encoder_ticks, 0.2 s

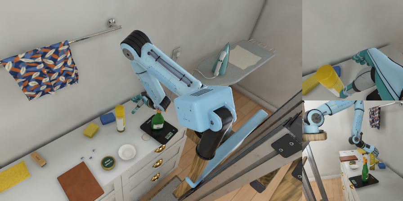R joints -21 61 -20 141 -5 -75 77, 658 -4 217, 42 55 -72, 80 -61 0, 88, tips 15 -5 125, 21 99 126, 4 98 125, -12 99 121, -28 98 105. Torso joints 873. Camera -37 527 1137, 51 -50 -70, -65 -76 6
1804,2741,1819,3654,1988,1193,2922,88,15,-5,125,21,99,126,4,98,125,-12,99,121,-28,98,105,873

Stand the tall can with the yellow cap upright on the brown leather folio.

1791,2805,1853,3640,2044,1152,2922,87,15,-8,124,21,99,125,4,96,125,-12,98,122,-27,99,105,873
